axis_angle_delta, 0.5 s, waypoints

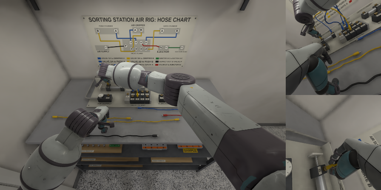R 854 288 96, 39 -14 -91, 68 71 19, 0, tips 20 44 153, 34 70 155, 8 57 152. L 467 209 88, 5 0 -100, -99 -9 -5, 35, tips 23 -20 140, 23 -96 142, 9 -54 93. Base. Head 0 45. Camera 118 0 665, 71 0 -71, 0 -100 0

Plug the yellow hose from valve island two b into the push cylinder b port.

right position: -0.1 -0.1 -0.6; thumb: 0.3 1.6 -0.5; index: -0.3 -1.3 -0.4; middle: -0.1 -0.4 -0.2
left position: 0.0 0.0 0.0; gripper: 3.6; thumb: 0.0 0.0 0.0; index: 0.0 -0.1 0.0; middle: 0.0 0.0 -0.1
base: 0.0 0.0 0.0
